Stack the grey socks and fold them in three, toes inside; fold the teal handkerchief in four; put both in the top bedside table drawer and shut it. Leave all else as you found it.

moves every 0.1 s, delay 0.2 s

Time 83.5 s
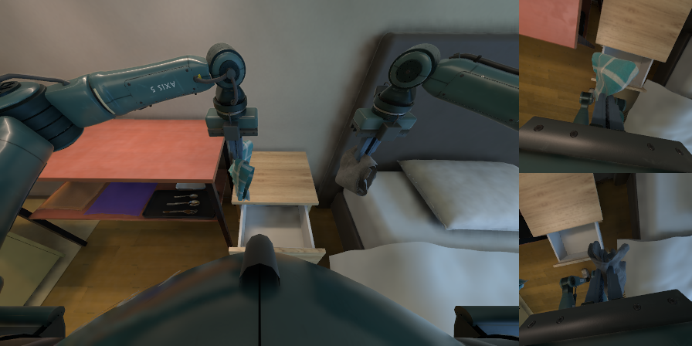C547 R566578332500600500600500500008e617534277 L483577333501600500600499500003e414533303 E500547

R500527500e500524500 L500527500e500524500
R500526500e500524500 L500526500e500524500
R500524500e500524500 L500524500e500524500
R500522500e500523500 L500522500e500523500
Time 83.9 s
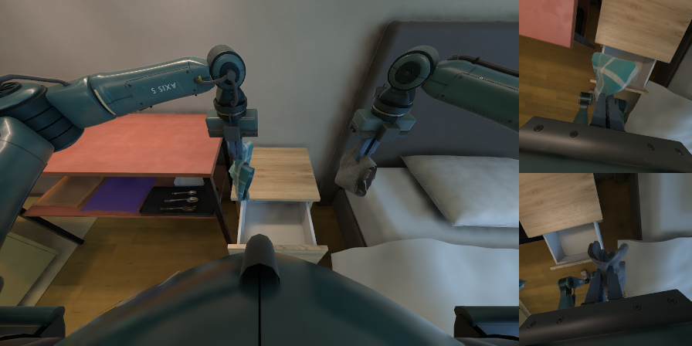C547 R566579332500600500600500500008e617535277 L483578333501600500600499500003e414534303 E500547

R500522500e500523500 L500523500e500523500
R500523500e500523500 L500523500e500523500
R500522500e500522500 L500523500e500523500
R500521500e500521500 L500521500e500522500
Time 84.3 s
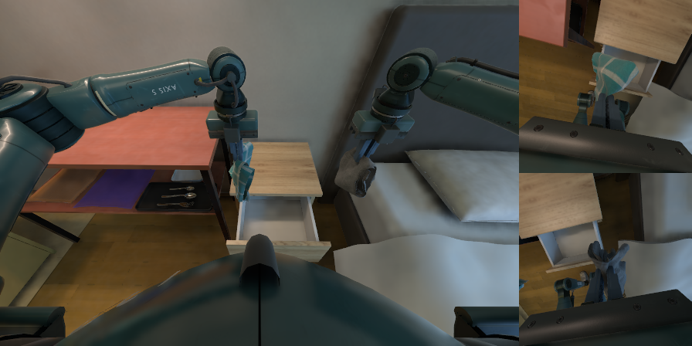C547 R566580332500600500600500500008e617535277 L483579333501600500600499500003e414534303 E500547

R500521500e500521500 L500521500e500521500
R500520500e500521500 L500520500e500520500
R500519500e500520500 L500519500e500520500
R500519500e500520500 L500518500e500519500
